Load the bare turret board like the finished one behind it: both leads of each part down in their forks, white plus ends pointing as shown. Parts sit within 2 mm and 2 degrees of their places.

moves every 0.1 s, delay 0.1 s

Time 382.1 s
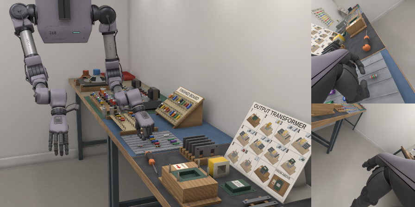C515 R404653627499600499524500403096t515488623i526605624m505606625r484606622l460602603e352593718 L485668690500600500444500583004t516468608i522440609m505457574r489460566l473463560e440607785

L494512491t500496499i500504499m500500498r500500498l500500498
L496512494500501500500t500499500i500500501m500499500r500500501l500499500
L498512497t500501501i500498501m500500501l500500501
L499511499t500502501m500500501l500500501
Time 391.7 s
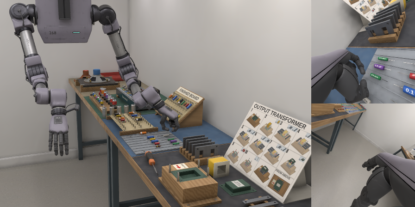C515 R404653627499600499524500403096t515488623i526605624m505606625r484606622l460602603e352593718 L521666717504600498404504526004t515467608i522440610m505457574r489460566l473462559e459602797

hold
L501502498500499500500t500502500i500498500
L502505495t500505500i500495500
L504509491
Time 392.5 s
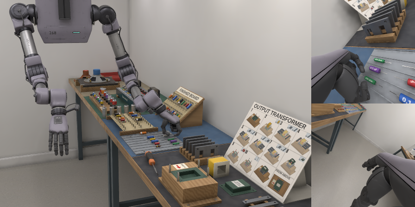C515 R404653627499600499524500403096t515488623i526605624m505606625r484606622l460602603e352593718 L523672712503600497403504524011t515472608i523435610m505457574r489460566l473462559e459603790

L500510498
L500508500
L500506501
L500504501
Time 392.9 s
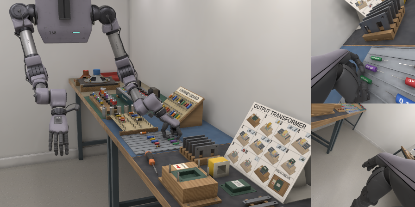C515 R404653627499600499524500403096t515488623i526605624m505606625r484606622l460602603e352593718 L523676712503600497403504524011t515472608i523435610m505457574r489460566l473462559e458603787

hold
hold
L500500500t501497501i500502500
Lt500494501i499505500
hold
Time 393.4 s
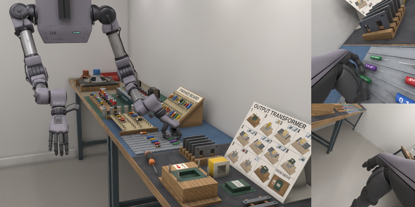C515 R404653627499600499524500403096t515488623i526605624m505606625r484606622l460602603e352593718 L523676712503600497403504524009t515470608i522436610m505457574r489460566l473462559e458603787

Lt500497500i500505500
Li499505500
Lt500499500i499505500
Lt500498500i499505500
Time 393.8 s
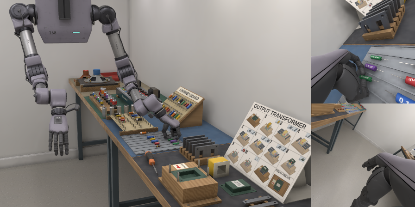C515 R404653627499600499524500403096t515488623i526605624m505606625r484606622l460602603e352593718 L523676712503600497403504524001t515466609i522442610m505457574r489460566l473462559e458603787

Lt500501499i500501499
Lt501498498i500502498r500500499
Lt501496497i500504496m500500497r500500497l500500498
Lt501493498i500507497
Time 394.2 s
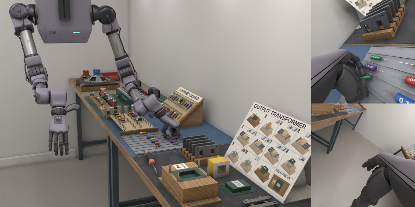C515 R404653627499600499524500403096t515488623i526605624m505606625r484606622l460602603e352593718 L523676712503600497403504524000t516465608i522445609m505457574r489460566l473462559e458603787

L500497500m500500497r500500497l500500497
L500493500m500500497r500500497
L500488500m500500497l500500498
L500484500t501494497m500500497r500500497l500500498
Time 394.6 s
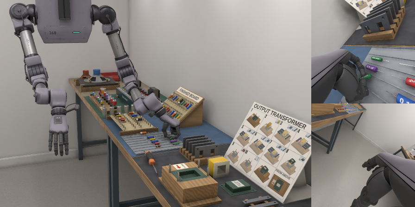C515 R404653627499600500524500403096t515488623i526605624m505606625r484606622l460602603e352593718 L523674712503600497403504524000t515465608i522446609m505456570r489460562l473462556e458603787

L498479503501501500500m500500497r500499497l500500498
L495476507502503500500
L489481516503506502500m500500497r500499497l500499498
L482490524504508503500
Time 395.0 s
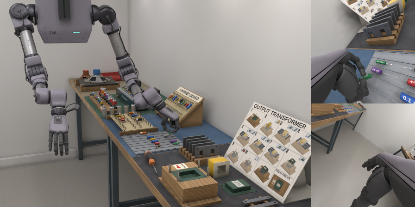C515 R404653627499600500524500403096t515488623i526605624m505606625r484606622l460602603e352593718 L522666714503600499404504527000t515465608i522446610m505456566r488459558l473462554e460603792

L477496533505511503500
L474499537506513504500m500499498r500499499l500499498
L471500540506514505500
L469501542506515506500
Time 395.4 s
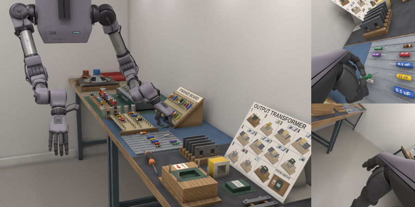C515 R404653627499600500524500403096t515488623i526605624m505606625r484606622l460602603e352593718 L511664727499600506409496542000t515464608i522446610m505456563r488458556l472461552e459599808

L469501543506515506500
L469500543506515506500
L469500544506515507500
L469501543506515508500
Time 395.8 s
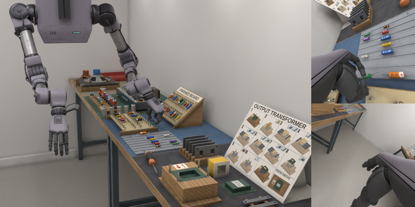C515 R404653627499600500524500403096t515488623i526605624m505606625r484606622l460602603e352593718 L498664745493599515421485560000t515464608i522446610m505455563r488458556l472461551e459591826

L471501540505514507500
L474501535504512507500
L479502529503510506500
L483504525503508505500
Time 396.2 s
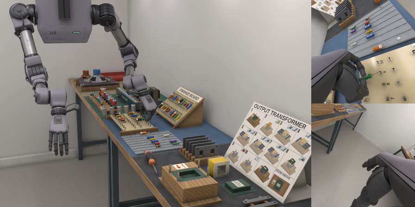C515 R404653627499600500524500403096t515488623i526605624m505606625r484606622l460602603e352593718 L486664761487596523435474572000t515464608i522446610m505455563r488458556l472461551e459580840

L488505518502506504500
L492506511502504503500
L497504504
hold
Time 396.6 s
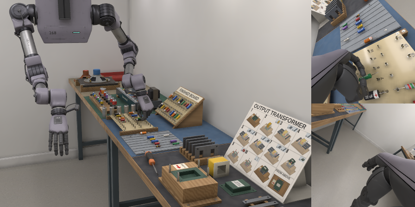C515 R404653627499600500524500403096t515488623i526605624m505606625r484606622l460602603e352593718 L481666768485595527443469576000t515464608i522446610m505455563r488458556l472461551e458576845

hold
hold
L500501502500502499500
L499502504500504498500
L499503506501505497500
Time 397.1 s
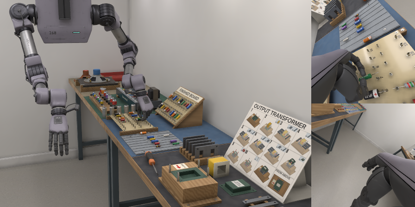C515 R404653627499600499524500403096t515488623i526605624m505606625r484606622l460602603e352593718 L481667768486595528444469577000t515464608i522446610m505455563r488458556l472461551e458576845

L499503505501505497500
L499503503
L500503501
L500504500
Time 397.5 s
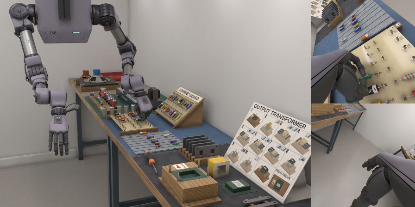C515 R404653627499600500524500403096t515488623i526605624m505606625r484606622l460602603e352593718 L481668770491595529447470580000t515464608i522446610m505455563r488458556l472461551e455576846

L500505500
L500505500
L500504500
L500504500
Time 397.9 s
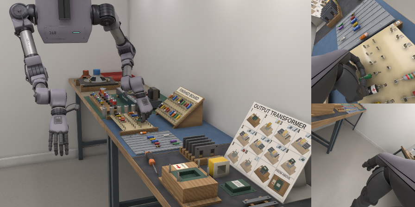C515 R404653627499600499524500403096t515488623i526605624m505606625r484606622l460602603e352593718 L481670770491595529447470580000t515464608i522446610m505455563r488458556l472461551e454578845

L500504500
hold
hold
hold
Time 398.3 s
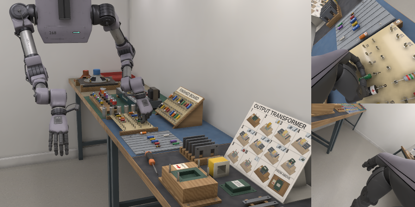C515 R404653627499600499524500403096t515488623i526605624m505606625r484606622l460602603e352593718 L481671770491595529447470580000t515465608i522446610m505455563r488458556l472461551e453578845

Lt501497499i500503498
Lt500501500i500501500
Li500499500
Lt500501500
Lt500501500i500498500
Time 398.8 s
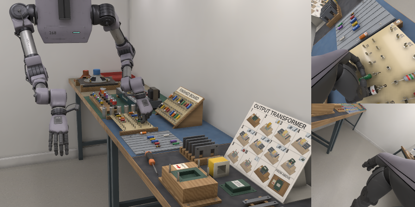C515 R404653627499600499524500403096t515488623i526605624m505606625r484606622l460602603e352593718 L481671770491595529447470580000t515466608i522446609m505455563r488458556l472461551e453578845

Lt500502500i500497500
Lt500503500i500495500
Lt500502500
Lt500501500i500495501
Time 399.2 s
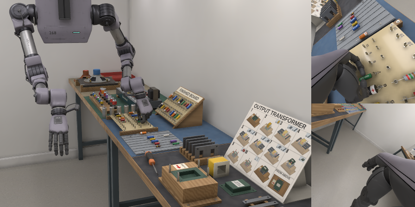C515 R404653627499600500524500403096t515488623i526605624m505606625r484606622l460602603e352593718 L481671770491595529447470580003t515468608i522444608m505455563r488458556l472461551e453578845

Lt500499500
L500499500i500496502
L500495500
L500489499i500497502
L500482498i500499500m500501503r500501503l500501502
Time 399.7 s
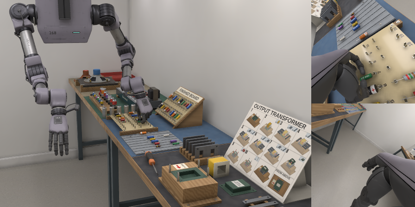C515 R404653627499600499524500403096t515488623i526605624m505606625r484606622l460602603e352593718 L481670770491595529447470580005t515467608i522439610m505455563r488458556l472461551e454578845

L502482492499499499500i500501499m500501507r500501505l500501504
L507489480498497498500m500502507r500501505l500501505
L510495468497494498500m500500506r500501506l500501505
L512498459496493497500m500500505r500501505l500501504
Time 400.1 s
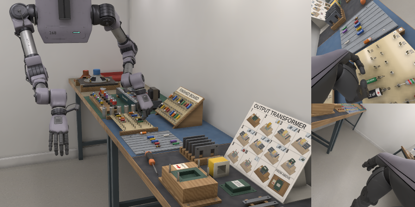C515 R404653627499600500524500403096t515488623i526605624m505606625r484606622l460602603e352593718 L482664767491596528445472579004t515467608i522439609m505457569r488459560l473462555e457576845

L513499455496492496500r500501504l500501503
L514500452495492496500l500500502
L516500449495492496500
L516500450495491496500
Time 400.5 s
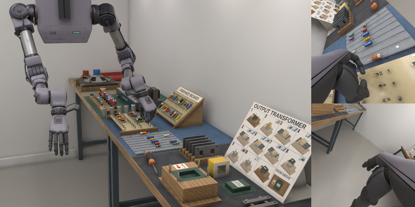C515 R404653627499600499524500403096t515488623i526605624m505606625r484606622l460602603e352593718 L488663748493598521436480574004t515467608i522440609m505457574r489460566l473463559e454589832

L516500449494491497500
L515500449494491497500
L516499448494491496500
L515499449495491496500
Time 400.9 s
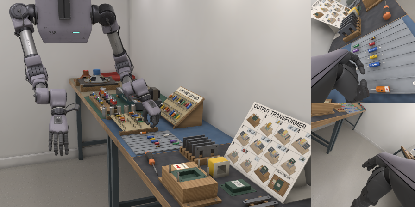C515 R404653627499600499524500403096t515488623i526605624m505606625r484606622l460602603e352593718 L495664727495599513426488566004t515467608i522440609m505457574r489460566l473462559e452600814

L515500451495492497500
L515500451494492498500
L514501457495492498500
L511504465496493498500
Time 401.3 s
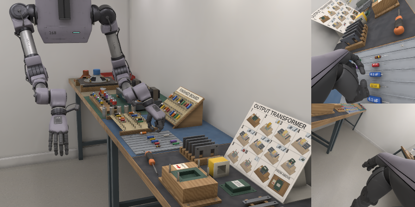C515 R404653627499600499524500403096t515488623i526605624m505606625r484606622l460602603e352593718 L502663706498600505418495557004t515467608i522440609m505457574r489460566l473462559e450605793

L508507473497495498500
L505508482497497499500
L503506490
hold
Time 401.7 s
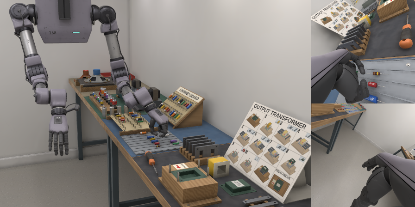C515 R404653627499600499524500403096t515488623i526605624m505606625r484606622l460602603e352593718 L506666694500600500414499551004t515467608i522440609m505457574r489460566l473462559e450606780

hold
L500500500
hold
L500501498
L500504496
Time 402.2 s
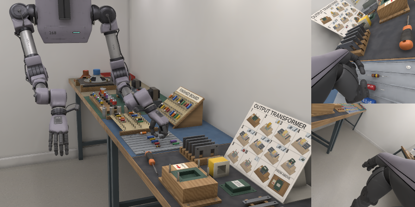C515 R404653627499600499524500403096t515488623i526605624m505606625r484606622l460602603e352593718 L506666693500600500414500551004t515467608i522440609m505457574r489460566l473462559e450606779

L499507492
L499510489500501499500
L499512488
L499513491500501500500
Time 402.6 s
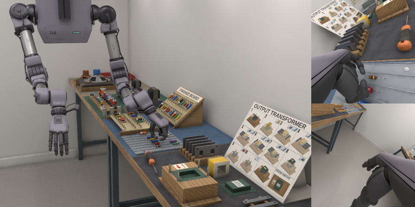C515 R404653627499600499524500403096t515488623i526605624m505606625r484606622l460602603e352593718 L506669690500600500414500551004t515467608i522440609m505457574r489460566l473462559e449605775

L499513494500501500500
L500512498
L500510500
L500507500
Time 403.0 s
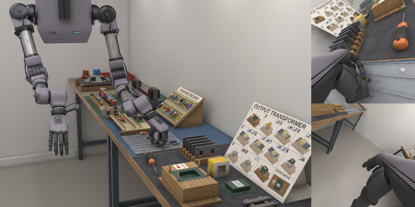C515 R404653627499600499524500403096t515488623i526605624m505606625r484606622l460602603e352593718 L506674687500600500415500552004t515467608i522440609m505457574r489460566l473462559e449605771

L500504500
L500502500
hold
hold
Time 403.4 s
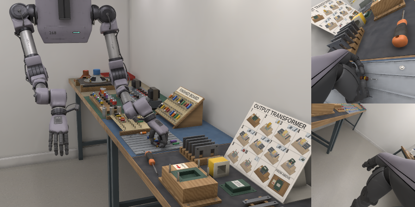C515 R404653627499600499524500403096t515488623i526605624m505606625r484606622l460602603e352593718 L506676687500600500415501552003t515467608i522440609m505457574r489460566l473462559e449605770

Lt500497500i500503500
Lt500496500i500504500
Lt500496500
Lt500497500i500504500
Lt500497500i500504501
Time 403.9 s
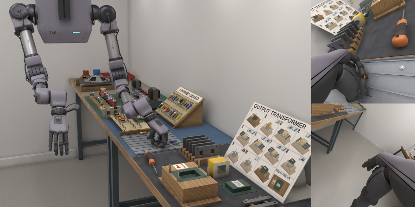C515 R404653627499600499524500403096t515488623i526605624m505606625r484606622l460602603e352593718 L506676688501600500415501552000t515463608i522443609m505457574r489460566l473462559e449605770

Lt500501500i500499500
Lt501499498i500501498r500500499l500500499
Lt501496497i500503497m500500497r500500497l500500497
Lt501495497i500505497
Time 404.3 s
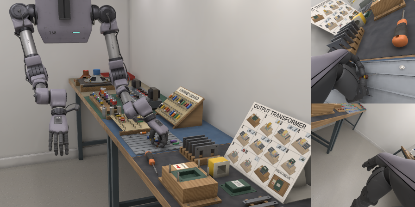C515 R404653627499600499524500403096t515488623i526605624m505606625r484606622l460602603e352593718 L506676688500600500415501552000t516463608i522444609m505457574r489460565l473462559e449605770

Lm500500497r500500497
L500498499i499505498m500500497r500500497l500500498
L500495499m500500497l500500498
L500491500m500500497r500500497l500500498
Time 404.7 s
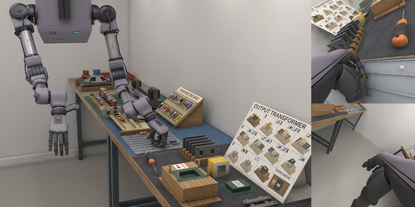C515 R404653627499600500524500403096t515488623i526605624m505606625r484606622l460602603e352593718 L505676687500600500415501552000t516463607i522445609m505457569r489460561l473462556e449605770

L500487500t501495498i500506497m500500497r500499497l500500498
L500482502
L499478504501501500500m500500497r500499498l500499498
L497480512501502501500
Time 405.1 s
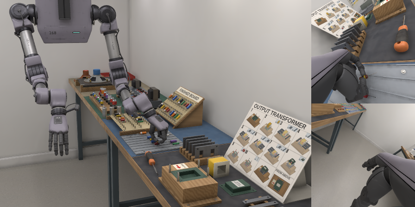C515 R404653627499600500524500403096t515488623i526605624m505606625r484606622l460602603e352593718 L505670688501600500415501552000t516463607i522445609m505457566r488459558l473462554e449605772

L494485521502504501500
L491492532503505502500m500499498r500499499l500499499
L490497538503506502500
L489499543503507503500
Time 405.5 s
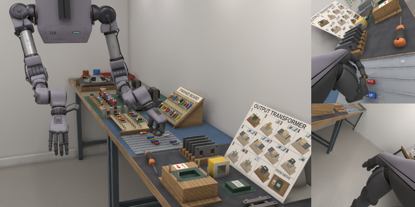C515 R404653627499600500524500403096t515488623i526605624m505606625r484606622l460602603e352593718 L502664698499600503418498557000t516463607i522445609m505456563r488458557l473461552e449606782

L487500546503508503500m500499500r500499499l500499499
L486500548504508503500
L486501550504508503500
L486501551504508503500
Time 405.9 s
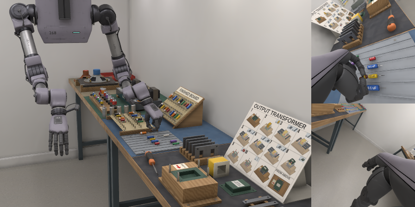C515 R404653627499600500524500403096t515488623i526605624m505606625r484606622l460602603e352593718 L497664717496600508425492566000t516463607i522445609m505455563r488457556l472460551e450604802

L487500550503508503500
L486500550503509504500
L486500550504509504500
L487501547504508504500
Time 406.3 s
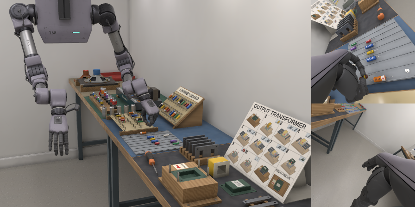C515 R404653627499600500524500403096t515488623i526605624m505606625r484606622l460602603e352593718 L490664738493599513434485574000t516463607i522445609m505455563r488457555l472460551e453595824

L488501543503507504500t500495499
L490501537502506503500
L492503530502505502500
L494505522501503502500
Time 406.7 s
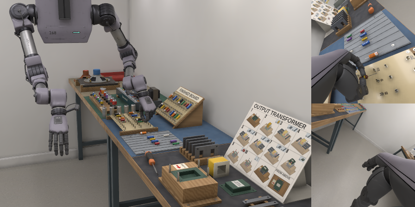C515 R404653627499600500524500403096t515488623i526605624m505606625r484606622l460602603e352593718 L485664755490598518442480579000t515463608i522445609m505455563r488457555l472460551e457583839

L496506515501502502500
L498504509
L499502504
hold
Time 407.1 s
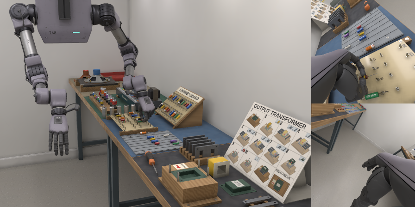C515 R404653627499600500524500403096t515488623i526605624m505606625r484606622l460602603e352593718 L484666761489598519445478580000t515462608i522445609m505455563r488457555l472460551e458578843

hold
L500500499500501500500
hold
L500500500500500500500
L500501502500499500500
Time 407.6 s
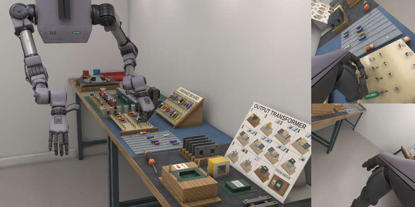C515 R404653627499600499524500403096t515488623i526605624m505606625r484606622l460602603e352593718 L484666761489597519446478581000t515462608i522445609m505455563r488457555l472460551e458578843

L499502504500498500500
L498503505499497500500
L497503505499497500500
L498503504499497500500
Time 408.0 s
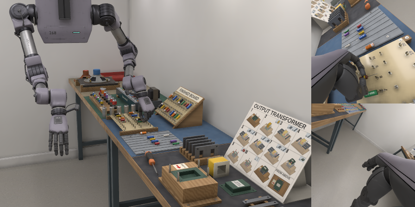C515 R404653627499600500524500403096t515488623i526605624m505606625r484606622l460602603e352593718 L483667762488598519443478580000t515462608i522445609m505455563r488457555l472460551e457578844

L499503502
L500504501
L500505500
L500505500
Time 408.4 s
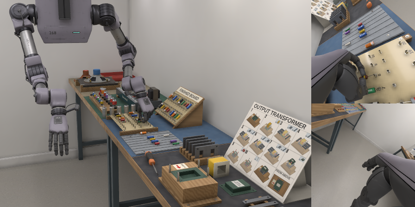C515 R404653627499600500524500403096t515488623i526605624m505606625r484606622l460602603e352593718 L483668763488598517441479578000t515462608i522445609m505455563r488457555l472460551e455578844

L500505500
L500505500
L500505500
L500503500
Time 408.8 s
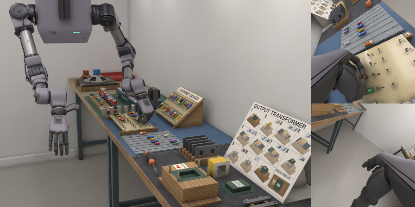C515 R404653627499600499524500403096t515488623i526605624m505606625r484606622l460602603e352593718 L483671763488598517441479578000t515462608i522445609m505455563r488457555l472460551e454580843

hold
L500501500
hold
hold
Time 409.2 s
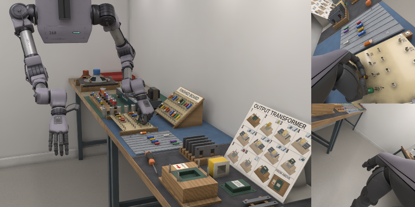C515 R404653627499600499524500403096t515488623i526605624m505606625r484606622l460602603e352593718 L483671763488598517441479578000t515463608i522445609m505455563r488457555l472460551e453580843

Lt501498499i500503498
Lt500499500i500499500
Lt500501500
hold
